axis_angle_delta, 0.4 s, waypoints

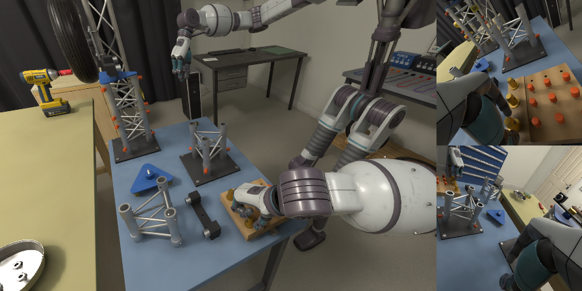R 602 -440 974, 0 0 -100, 71 71 0, 11, tips 21 36 154, 23 80 154, 9 54 93. L 592 240 764, 0 0 -100, -44 90 0, 16, tips 21 -33 153, 23 -84 155, 9 -55 93. Base. Camera 797 528 1283, -29 -75 -60, -93 36 -1

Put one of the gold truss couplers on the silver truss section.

right position: 0.0 0.0 0.0; gripper: 1.1; thumb: 0.0 0.0 0.0; index: 0.0 0.0 0.0; middle: 0.0 0.0 0.0
left position: -0.1 0.0 0.0; rotation: 0.98 -0.20 -0.01 0.5; gripper: 0.9; thumb: 0.0 -0.5 0.0; index: 0.0 0.4 0.0; middle: 0.0 0.0 0.0
base: 0.0 0.0 0.0
